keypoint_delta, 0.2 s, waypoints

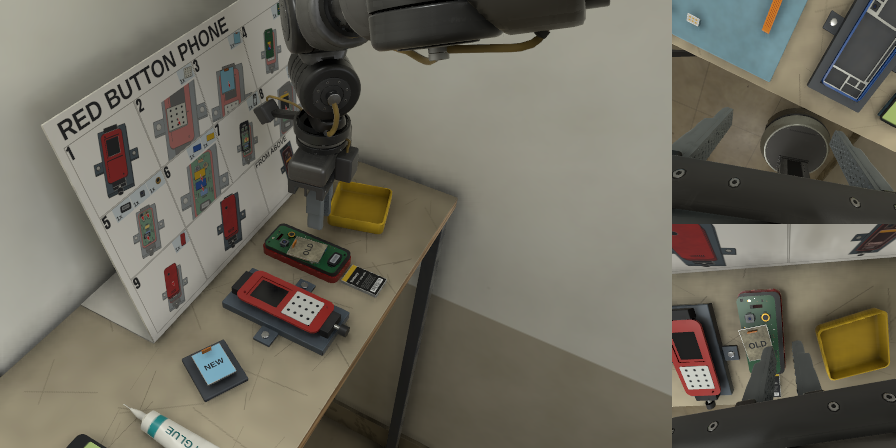R 0 591 644, 0 100 -1, 33 1 94, 20. L -182 536 34, 0 100 0, 26 0 96, 110. Base. Camera 654, 3 69 73, 100 -4 0

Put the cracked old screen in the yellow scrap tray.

R477504475499501503501500502 L499500499501501500501501500 B500500500
